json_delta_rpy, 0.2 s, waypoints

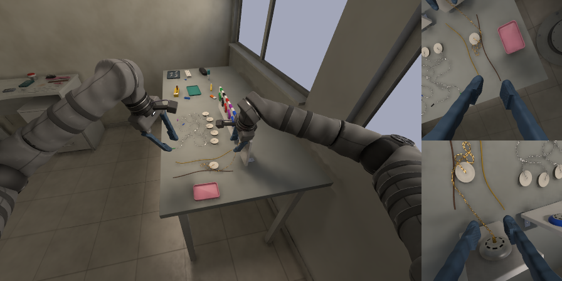R 645 -143 932, 37 6 -93, 92 15 37, 40. L 542 112 1045, 16 -28 -95, -87 41 -27, 30. Camera 104 -5 1434, 75 -4 -66, -5 -100 0

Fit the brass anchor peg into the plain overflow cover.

{"right": {"position": {"x": -1.0, "y": 1.0, "z": 3.0}, "grip": 0.48}, "left": {"position": {"x": 0.0, "y": -0.1, "z": 0.0}}}
